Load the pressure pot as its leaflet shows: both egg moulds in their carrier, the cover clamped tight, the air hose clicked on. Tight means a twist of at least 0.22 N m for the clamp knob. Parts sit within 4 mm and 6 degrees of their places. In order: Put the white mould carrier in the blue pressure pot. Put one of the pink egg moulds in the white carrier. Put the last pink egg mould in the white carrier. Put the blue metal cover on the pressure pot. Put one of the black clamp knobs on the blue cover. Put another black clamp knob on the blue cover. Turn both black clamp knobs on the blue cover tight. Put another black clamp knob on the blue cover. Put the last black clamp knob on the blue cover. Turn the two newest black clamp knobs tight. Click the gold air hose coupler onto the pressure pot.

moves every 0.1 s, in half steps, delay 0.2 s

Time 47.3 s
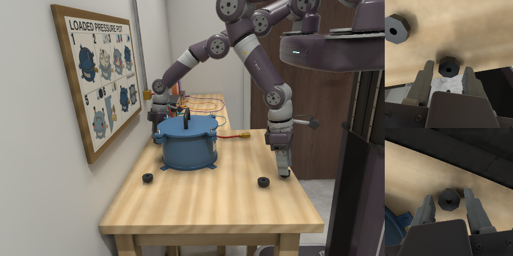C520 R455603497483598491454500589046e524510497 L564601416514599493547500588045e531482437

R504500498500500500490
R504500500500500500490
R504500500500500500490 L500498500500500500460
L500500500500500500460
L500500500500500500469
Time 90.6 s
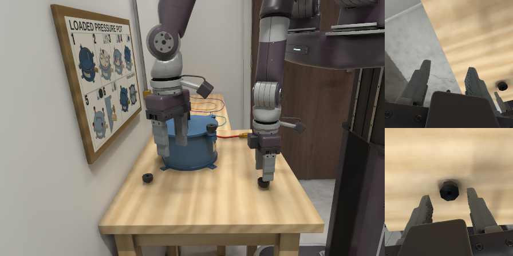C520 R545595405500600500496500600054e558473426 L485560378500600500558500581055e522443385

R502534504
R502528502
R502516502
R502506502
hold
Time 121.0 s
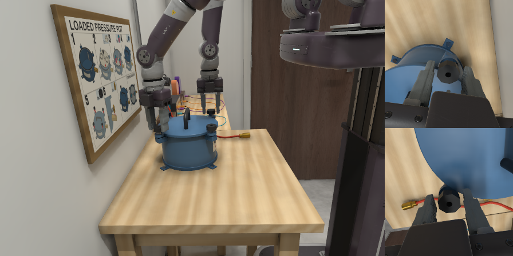C520 R514569480501600500402501479042e533445483 L467569439501600500403501526043e518467423

R502500500500396500500 L504498498500394500500
R502498498500396500500 L504498498500394500500
R502498500500394502500 L502498500500394500500
R502498500500402502500 L502498500502402500500
R502498500500438500500 L502498500502440500500
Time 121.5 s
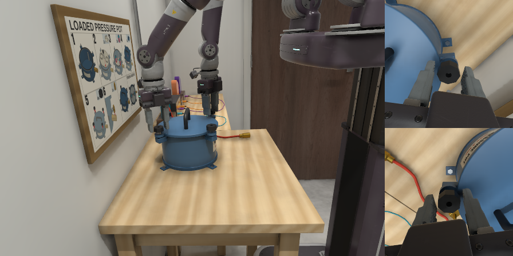C520 R514570480500600500455500411042e533445482 L467569439500600500419500441043e518467422

L502498500500478500500
hold
hold
hold
hold
L504500498
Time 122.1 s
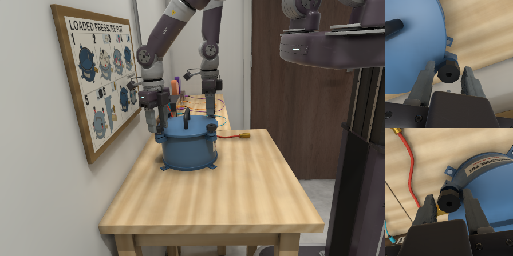C520 R514569480500600500481500402042e533445482 L467569439501600500438500421043e518467422

hold
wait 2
R502498500500500500460 L502498500500500500460
R502498500500500500460 L502498500500500500460
R502500500500500500460 L502498500500500500466
hold
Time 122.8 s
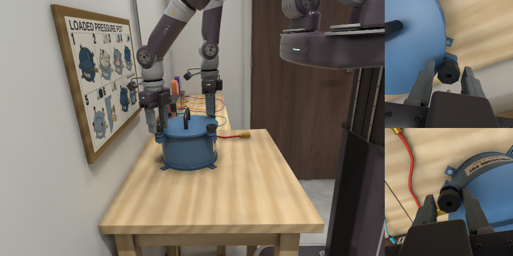C520 R514569480501600500481500402031e533445482 L467570439501600500438500421031e518467422

R502500500500524500500 L504498500500524500500
R502500500500566500500 L504498500500566502500
R502500500500594500500 L504498500500596502500
R502500500500604500500 L502498500500606500500
R502500500500606500500 L502498500498606502500
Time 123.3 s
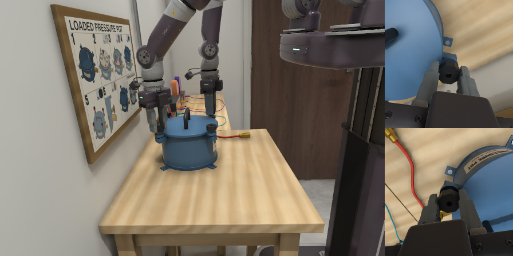C520 R514569480501600500451500413031e533445483 L468570439501600500417501445030e518467422

R502500500500608500500 L502498500498606502500
R502500500500608500500 L502498500500606502500
R502500500500606500500 L502498500500606502500
R502500498500606500500 L502498500500606502500
R502500498500604500500 L502498500498604502500
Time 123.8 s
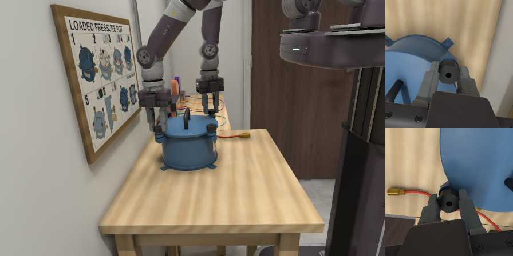C520 R514570480501600500400501494031e533445483 L468570439501600500408501540030e518467422

R502500500500606500500 L502498500498606502500
R502500500500606500500 L502498500500606502500
R502500500500604500500 L502498500500606500500
R502500500500604500500 L502498500498606502500
R502500500500606500500 L502498500498606502500
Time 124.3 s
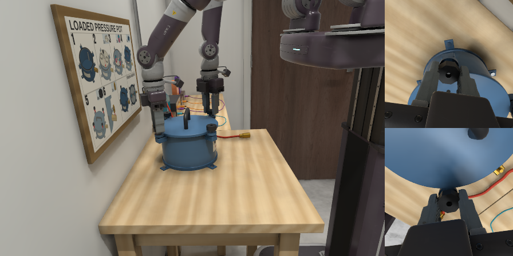C520 R514570480500600500440500580031e532445483 L468570439500600500483500599030e518467422

R502500500500606500500 L502498500498606500500
R502500500500606500500 L502498500498606502500
R502500500500606500500 L502498500498604502500
R502500500500608500500 L502498500498606502500
R502500500498606500500 L502500500498606502500
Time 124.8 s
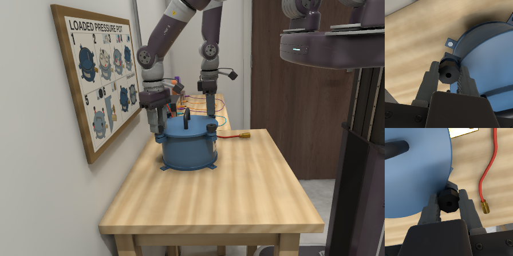C520 R514570480500600500534500594031e532445482 L468570439500600500574499568030e518467422

R502500500498606500500 L502500500498606502500
R502500500500606500500 L502500500498606502500
R502500500500606502500 L502500500498606502500
R502500500500606502500 L502500500500606502500
R502500500500606500500 L502500500500606502500
